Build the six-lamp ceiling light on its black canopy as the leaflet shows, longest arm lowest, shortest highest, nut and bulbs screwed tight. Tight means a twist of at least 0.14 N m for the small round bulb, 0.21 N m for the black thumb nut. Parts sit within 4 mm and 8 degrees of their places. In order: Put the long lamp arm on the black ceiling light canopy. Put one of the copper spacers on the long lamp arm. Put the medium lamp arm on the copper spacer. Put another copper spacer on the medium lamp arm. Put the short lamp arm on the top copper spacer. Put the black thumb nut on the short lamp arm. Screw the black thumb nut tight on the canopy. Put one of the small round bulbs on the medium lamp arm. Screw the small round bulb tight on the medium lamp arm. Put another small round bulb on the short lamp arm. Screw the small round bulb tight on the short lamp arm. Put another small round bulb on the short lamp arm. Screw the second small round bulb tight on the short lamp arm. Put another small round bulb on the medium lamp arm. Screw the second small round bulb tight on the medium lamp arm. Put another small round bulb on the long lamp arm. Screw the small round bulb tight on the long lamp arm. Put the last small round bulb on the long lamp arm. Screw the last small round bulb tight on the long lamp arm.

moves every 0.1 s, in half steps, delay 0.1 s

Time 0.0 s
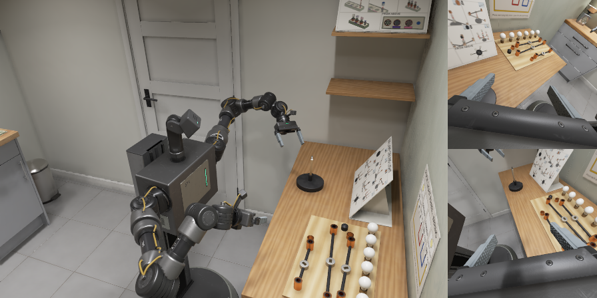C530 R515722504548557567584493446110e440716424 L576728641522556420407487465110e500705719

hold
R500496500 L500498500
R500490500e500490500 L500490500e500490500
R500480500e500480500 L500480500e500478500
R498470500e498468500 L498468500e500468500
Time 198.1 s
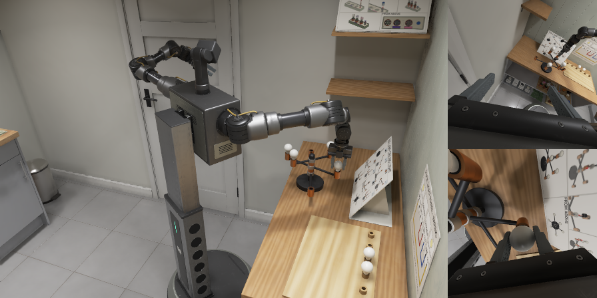C530 R632757626499600501593501463043e602657581 L476671774581556481486487402110e371648745

hold
hold
hold
hold
R497500504500532500500
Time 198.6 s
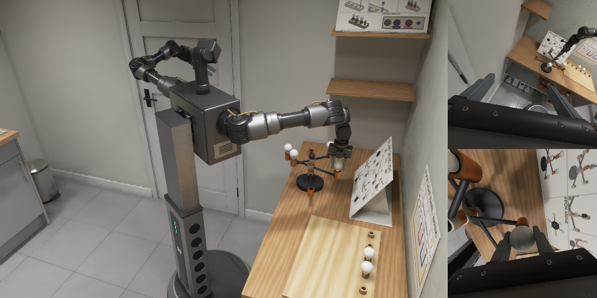C530 R632757626500600501593501462043e602657581 L476671774581556481486487402110e371648745

R497500504500566500500
R497500504500592500500
R497500504498606500500
R497500504498616500500
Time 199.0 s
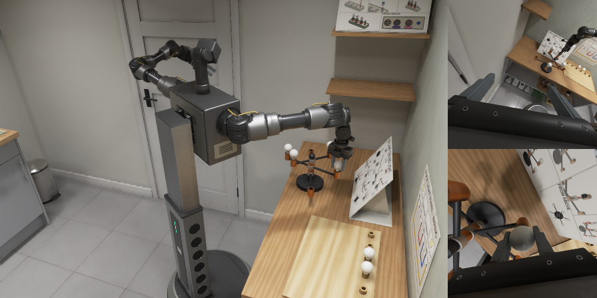C530 R632757627500600501570501429043e603660580 L476671774581556481486487402110e371648745

R497500504498620500500
R497500504500618500500e502516498
R497500504500618500500e500508500
R497500504500618502500e501498506
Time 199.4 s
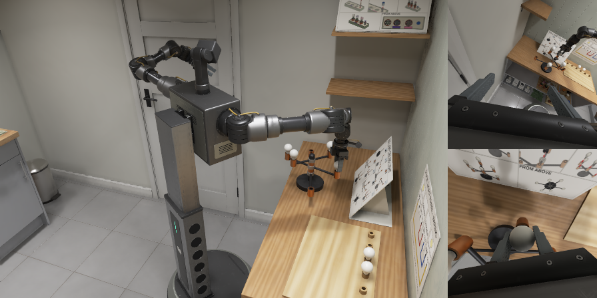C530 R632757627500600501494501400043e603665578 L476671774581556481486487402110e371648744

R495500503500618502500
R496500501500618500500e499500504
R496500501500620502500 Le500504502
R496500501500620502500e501500504
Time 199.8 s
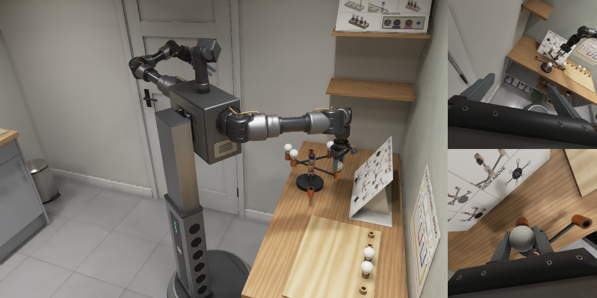C530 R632757627501600500421501439043e603665578 L476671774581556481486487402110e371647744

R496500501500618502500e501500504
R495500503500618502500e501496506
R495500503500616502500e501498506
R495500503500600502500
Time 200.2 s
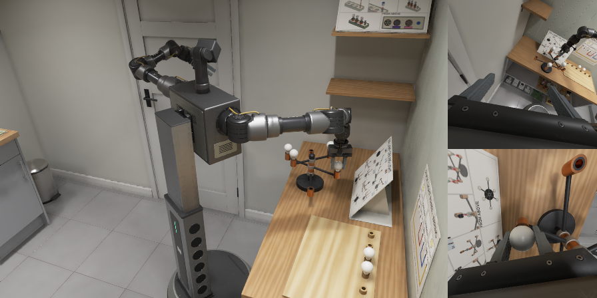C530 R633757627501600500402501521043e603665579 L476671774581556481486487402110e371648745

R495500503502584502500e502504500
R495500503502566500500e500494498
R495500503502554500500
R495500503502540502500
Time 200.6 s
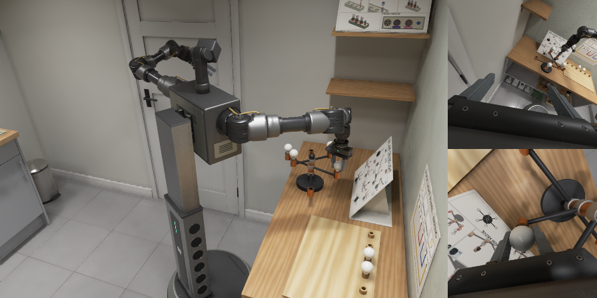C530 R633757627501600500433501574043e603665579 L476671774581556481486487402110e371649745

R495500503502532502500
R495500503502520502500
hold
hold
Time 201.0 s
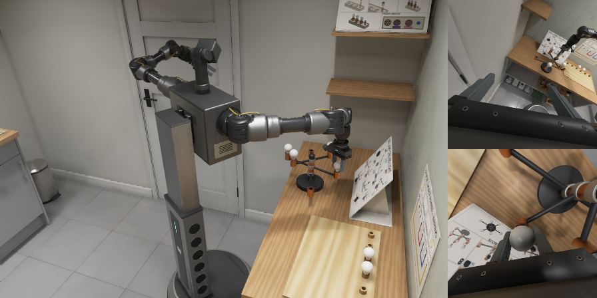C530 R633757627500600500451501587043e603666579 L476671774581556481486487402110e371649745

R498498500500500500500
hold
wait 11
R498500500500500500520
hold
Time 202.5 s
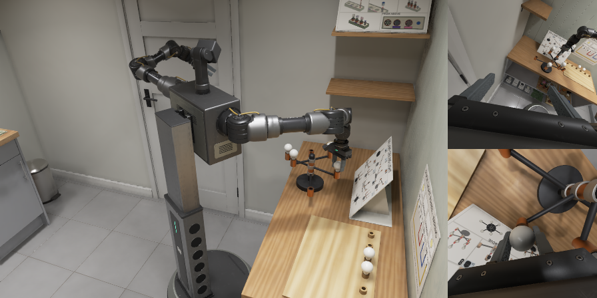C530 R633757627500600500451501587043e603666579 L476671774581556481486487402110e371649745

hold
R500498500
hold
hold
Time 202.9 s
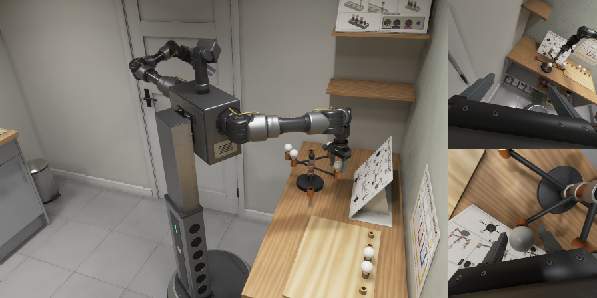C530 R632757627500600500451501587063e603666579 L476671774581556481486487402110e371649745

R500494500500502500500
R498482502e500480500
R495460503502502500500e499460496
R498432502e497436493
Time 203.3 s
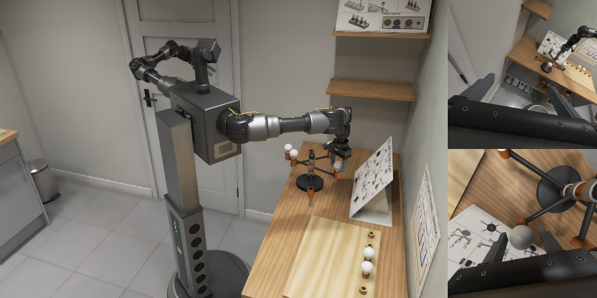C530 R632756627500600500452500587063e603664579 L476671774581556481486487402110e371649745

R498420487500498500500e497434485
R498422465501492496500e496440455
R498452435502486490500
R504492405504480476500
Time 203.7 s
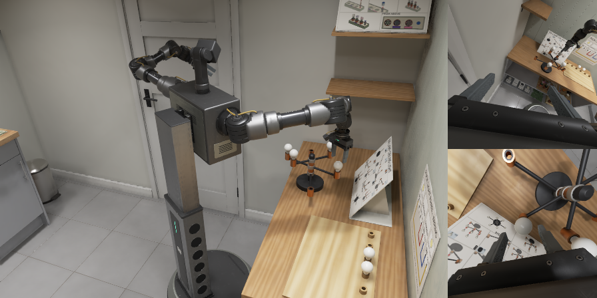C530 R632740624502600500450500586063e602651573 L476671775581556481486487402110e371649745

R507522385505474464500
R509530379503474454500
R509526379498474447500
R508524381490476445500
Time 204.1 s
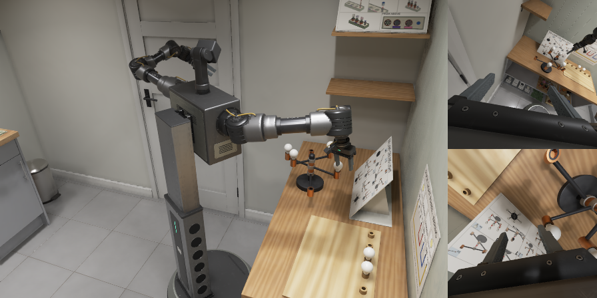C530 R633742602525597505437512577063e599653545 L476671774581556481486487402110e371649745

R508524383483480450500
R509526379477482459500
R507528377471482472500
R501532374468484488500
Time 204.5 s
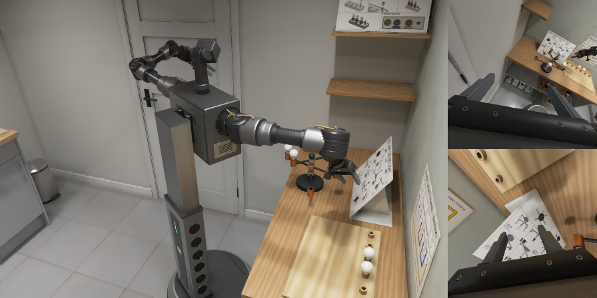C530 R635747577557582502435543563063e589661520 L476671775581556481486487402110e371649745

R495532375467484500500
R489530378468484506500
R482532379470484517500
R478534380476482530500
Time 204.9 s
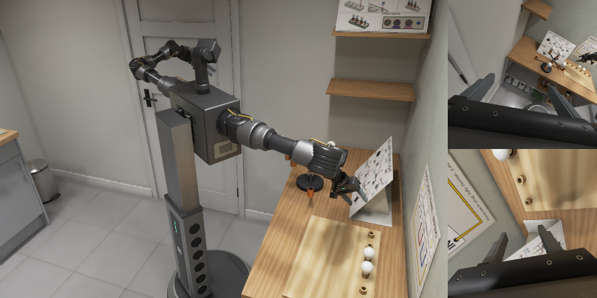C530 R634754550560579490430558543063e576666504 L476671774581556481486487402110e371649745

R476536381484480542500
R475538383492478551500
R475536385500476555500
R477534386508474554500
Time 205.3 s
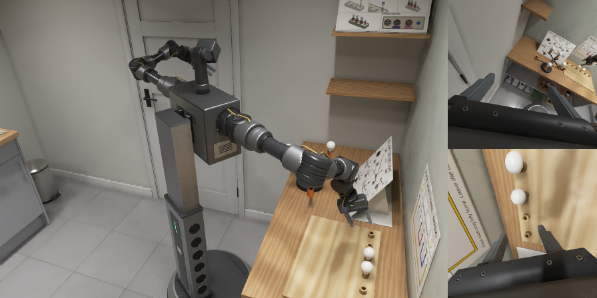C530 R629762525537592487411539524063e566667495 L476671774581556481486487402110e371649745

R479532386511474547500
R480532388513474537500
R485532406510478524500
R493536438504486511500
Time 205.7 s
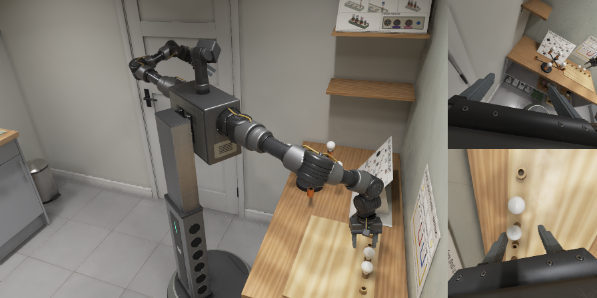C530 R625769500505600498400505507063e569668497 L476671774581556481486487402110e371649745

R497534471502492502500
R500522490
R500508498
hold
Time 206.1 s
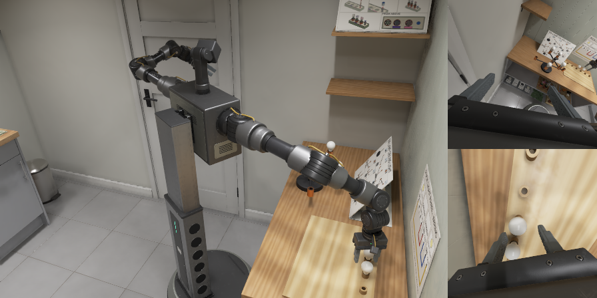C530 R624776491500600501400500500063e573671501 L476671774581556481486487402110e371649745

hold
hold
hold
hold
R504506501
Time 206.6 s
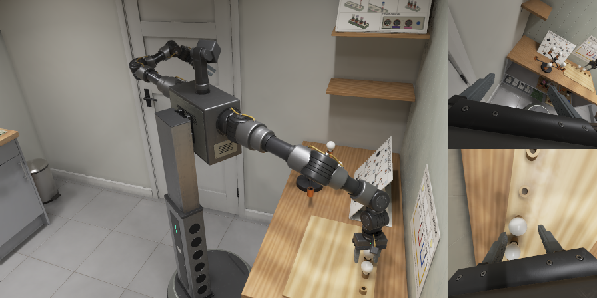C530 R624776491500600501400500500063e573671501 L476671774581556481486487402110e371649745

R506516499
R509530496498498500500
R511542494
R509546496e520538522
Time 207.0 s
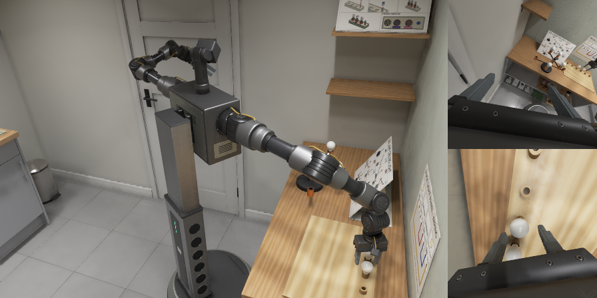C530 R625779491500600500400500499063e575673503 L476671774581556481486487402110e371649745

R504544499
R500530500
R500514500
hold
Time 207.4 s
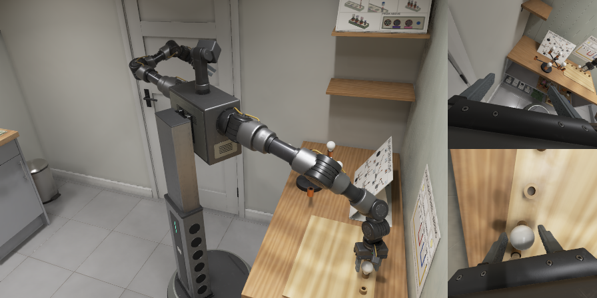C530 R626788491500600500400500499063e578679508 L476671774581556481486487402110e371649745

hold
hold
R500500500500500500475
hold
hold
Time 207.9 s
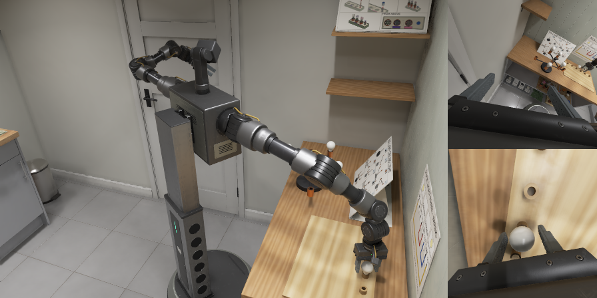C530 R626788491500600500400500499063e578680508 L476671774581556481486487402110e371649745

hold
hold
hold
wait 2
R500486500
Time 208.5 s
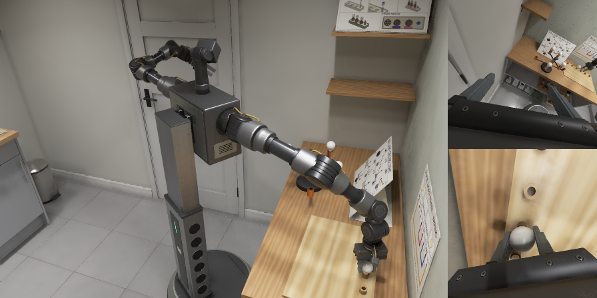C530 R626789491500600500400500499043e578680508 L476671774581556481486487402110e371649745

R500470502500498500500
R497450516500482500500
R491440535498462500500
R487452559495436495500
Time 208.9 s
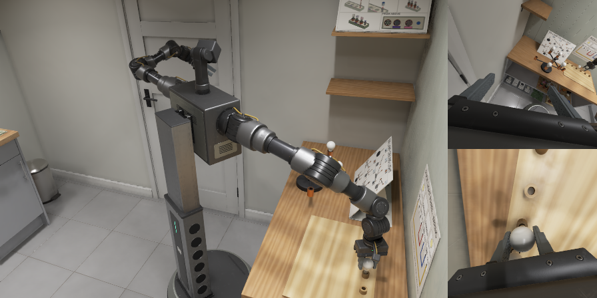C530 R626783492500600500400500494043e576675505 L476671774581556481486487402110e371649745

R483470578490414490500
R484480586484404487500
R485482589481402484500
R488482587477404483500
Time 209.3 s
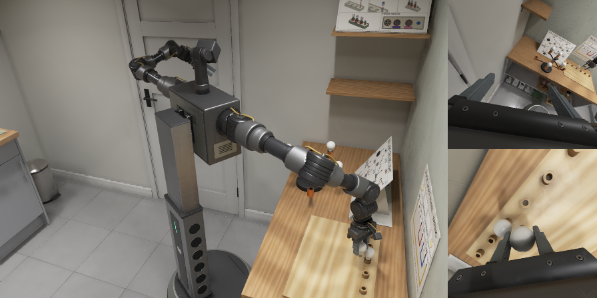C530 R623775507509599494420504441043e569670497 L476671774581556481486487402110e371649745

R492482588475406483500
R492482588472406485500
R493482588470406486500
R493480590468404488500
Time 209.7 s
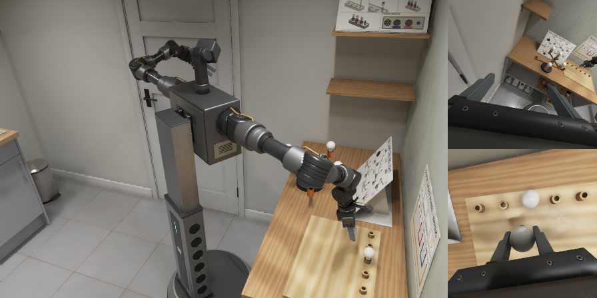C530 R621771525527596488477495403043e568669496 L476671774581556481486487402110e371649745

R493480592467404492500e531500528
R492482594468406498500e542494536
R492482598469406504500
R486484597471406513500
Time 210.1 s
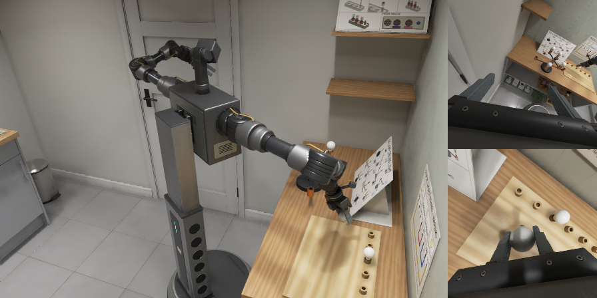C530 R619767545541591490543471415043e574669502 L476671774581556481486487402110e371649745

R481484598474406519500
R477484599475406524500
R472486594477406526500
R466484593480406529500e550482570
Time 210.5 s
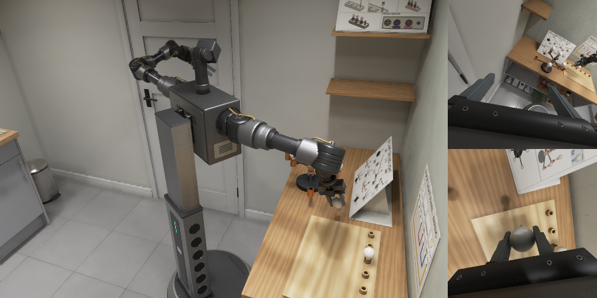C530 R615763565534594498589467469043e584668513 L476671774581556481486487402110e371649745

R463484591482406529500e548478578
R459484590485406528500e545476586
R457484589487404526500
R457482589490404522500
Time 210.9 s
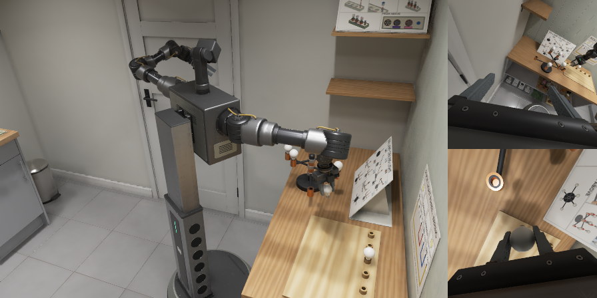C530 R607760585514599502591487539043e594663530 L476671774581556481486487402110e371649745

R457484586493408517500
R468498563496430511500
R480514539499456506500
R490516519502478502500
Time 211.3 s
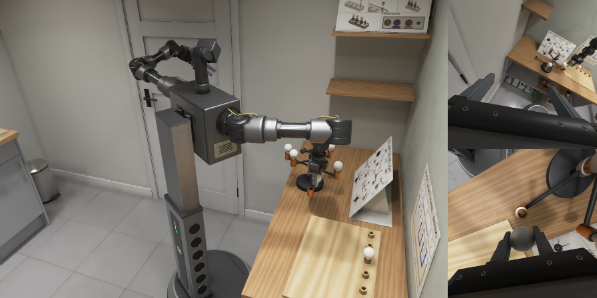C530 R599758602500600499551500586043e601661548 L476671775581556481486487402110e371649745

R497510504
hold
hold
R500500500
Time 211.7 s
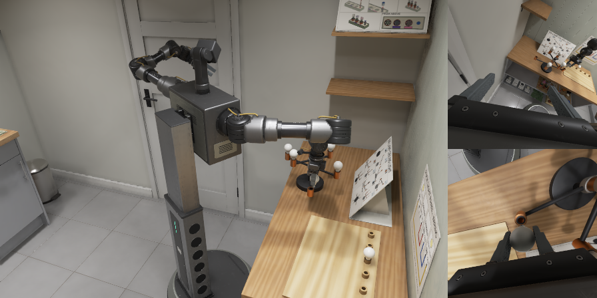C530 R598760604499600500542500591043e601663551 L476671774581556481486487402110e371649745

hold
hold
hold
hold
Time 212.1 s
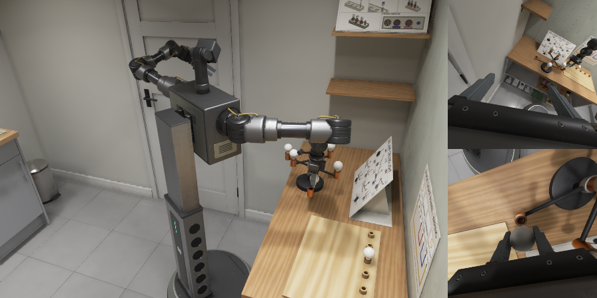C530 R598760604499600500542500591043e601663551 L476671775581556481486487402110e371649745

R498500500500496500500
R496500501500492500500
R493502503500488498500
R491502504500484498500
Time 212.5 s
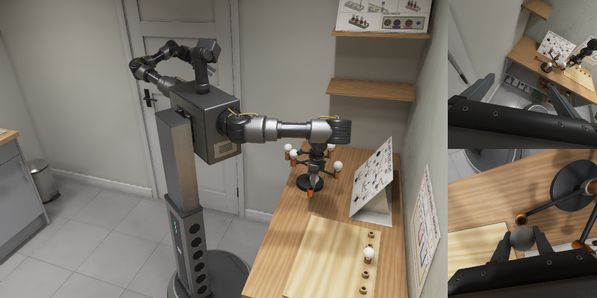C530 R597760604500600500539500592043e601663551 L476671774581556481486487402110e371649745

R491504504500484500500e501494514
R491508502500486500500e502494511
R493508503500488500500e501506504
R494510501500488500500e501506506
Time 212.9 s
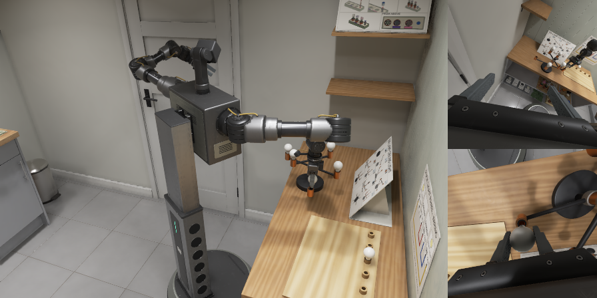C530 R595762605500600500528500596043e602662553 L476671774581556481486487402110e371649745

R496510501500490500500e501504506
R498512502e501508504
R498512500
R500510500
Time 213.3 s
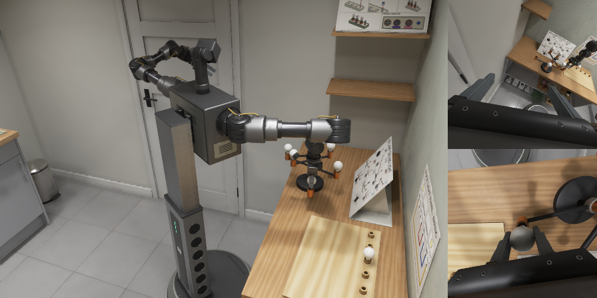C530 R595764605500600500523500597043e602664553 L476671774581556481486487402110e371649745

R500510500
R500512500
R500512498
R500510498
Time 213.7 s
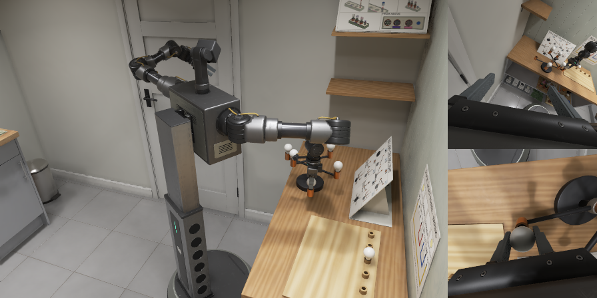C530 R595766605500600500523500597043e602665554 L476671774581556481486487402110e371649745

R502506500
R500500500
hold
hold
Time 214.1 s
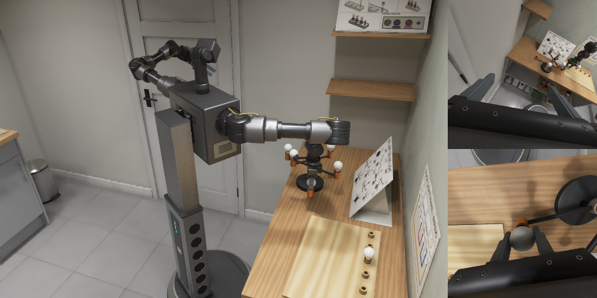C530 R595767605500600500523500597043e602666554 L476671774581556481486487402110e371649745

hold
hold
hold
R502500500500532500500
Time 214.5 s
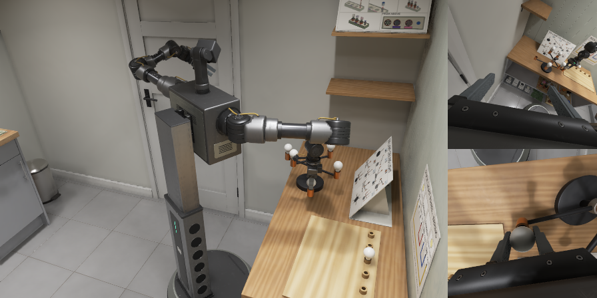C530 R595767605500600500523500597043e602666554 L476671774581556481486487402110e371649745

R502500500500566500500
R500500500500594500500
R500502500500610500500
R500502498500616500500e500504500
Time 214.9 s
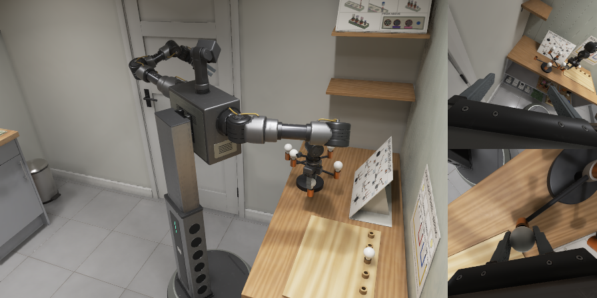C530 R595767605500600500568500573043e602667553 L476671774581556481486487402110e371649745

R500502498500620500500
R500502500500620500500
R498502500500620500500
R498502500500618500500
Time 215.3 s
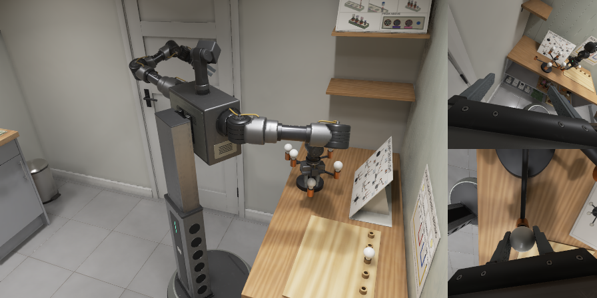C530 R595767605500600500600500495043e601669552 L476671775581556481486487402110e371650745

R498502500500618500500
R498502500500618500500e499506496
R498502500500618500500
R498502500500620500500
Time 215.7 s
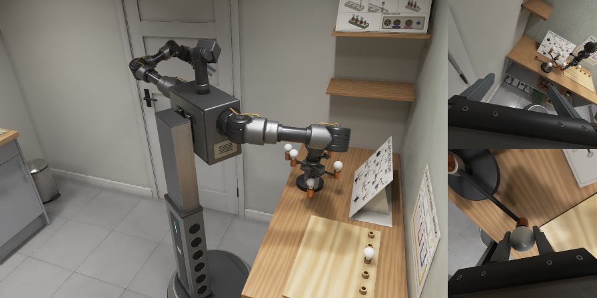C530 R595767605500600500560500420043e601671552 L476671774581556481486487402110e371649745

R498502500500618500500
R498502502500620500500e500508502
R498502502500620500500
R498502502500620500500e501498504
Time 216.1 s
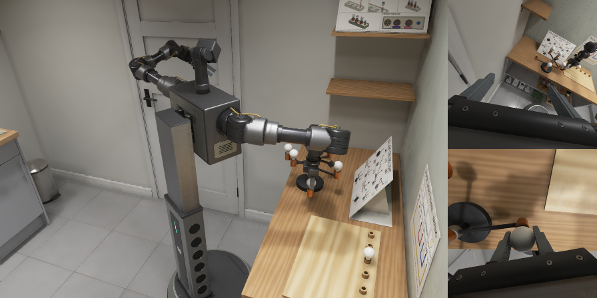C530 R595767605500600500477500403043e601673551 L476671774581556481486487402110e371649745

R498502502500620500500e502490509
R498502502500620500500
R500502502500618500500
R500502502500618500500
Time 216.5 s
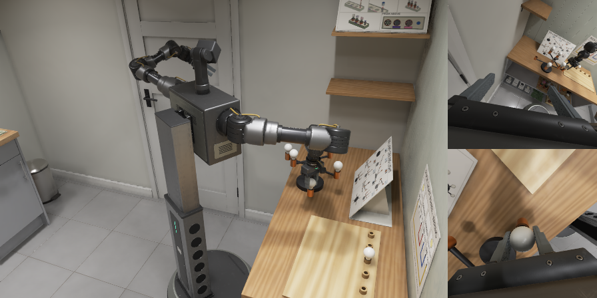C530 R595767605500600500411500455043e601673551 L476671774581556481486487402110e371649745

R500502502500620500500e498508498
R500502502500620500500e502490502
R500502502500620498500e503486507
R502502502500622498500
